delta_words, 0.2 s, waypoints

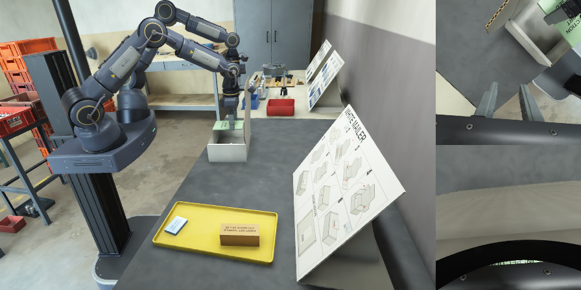R 28 425 1020, 0 100 0, -18 0 -98, 89. L 48 339 1221, -2 98 -18, -87 -11 -49, 31. Base. Camera 541, -4 46 89, 100 9 0

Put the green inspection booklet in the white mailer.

R right 4 down 53 away 9 tipaway 0 close 10 L right 0 tipaway 0
